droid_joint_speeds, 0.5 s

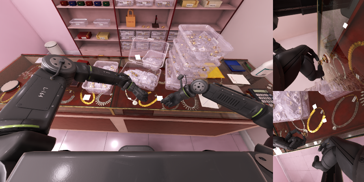R joints 42 68 -59 120 101 -60 102, 375 -138 991, -30 92 -25, 29 -16 -94, 8, tips 14 24 90, 15 54 92, 5 37 62, -8 33 55, -18 32 50. L joints 88 17 -129 81 4 43 -11, 456 -73 928, 28 -80 -54, 95 29 7, 8, tips 13 -25 91, 15 -52 92, 6 -38 53, -8 -36 48, -18 -35 43. Torso joints 791. Head 0 54. Camera 127 -1 1451, 58 0 -82, 0 -100 0

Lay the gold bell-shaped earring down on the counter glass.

[0.00, 0.00, 0.00, 0.00, 0.00, 0.00, 0.00, 0.89, 0.000, 0.000, 0.000, 0.000, 0.000, 0.000, 0.000, 0.000, 0.000, 0.000, 0.000, 0.000, 0.000, 0.000, 0.000, 0.00, 0.00, 0.00, 0.00, 0.00, 0.00, 0.00, 0.86, -0.001, 0.013, 0.003, -0.002, -0.016, 0.006, 0.000, 0.000, 0.000, 0.000, 0.000, 0.000, 0.000, 0.000, 0.000, 0.000, 0.00, 0.00]
